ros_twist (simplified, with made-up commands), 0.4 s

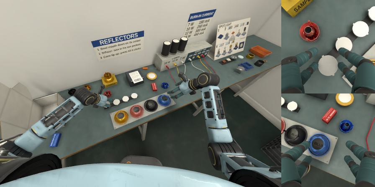R 541 -188 921, 34 40 -85, 76 -65 0, 74, tips 19 -45 131, 19 45 131, -19 45 131, -19 -45 131. L 469 254 855, 42 -12 -90, -29 -96 0, 41, tips 19 29 131, 19 -28 131, -19 -30 131, -19 30 131. Base. Camera 126 6 1457, 58 4 -82, 7 -100 0

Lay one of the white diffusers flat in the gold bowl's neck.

right_twist: {linear: {x: 0.000, y: 0.000, z: 0.000}, angular: {x: 0.00, y: 0.00, z: 0.00}}
right_gripper: {position: 0.074}
right_thumb: {thumb_x: 0.000, thumb_y: 0.000, thumb_z: 0.000}
right_index: {index_x: 0.000, index_y: 0.000, index_z: 0.000}
right_middle: {middle_x: 0.000, middle_y: 0.000, middle_z: 0.000}
right_ring: {ring_x: 0.000, ring_y: 0.000, ring_z: 0.000}
left_twist: {linear: {x: -0.145, y: -0.124, z: 0.072}, angular: {x: 0.00, y: -0.01, z: 0.30}}
left_gripper: {position: 0.041}
left_thumb: {thumb_x: 0.000, thumb_y: 0.000, thumb_z: 0.000}
left_index: {index_x: 0.000, index_y: 0.000, index_z: 0.000}
left_middle: {middle_x: 0.000, middle_y: 0.003, middle_z: 0.001}
left_ring: {ring_x: 0.000, ring_y: -0.003, ring_z: 0.001}
cmd_vel: {linear: {x: 0.000, y: 0.000}, angular: {z: 0.000}}
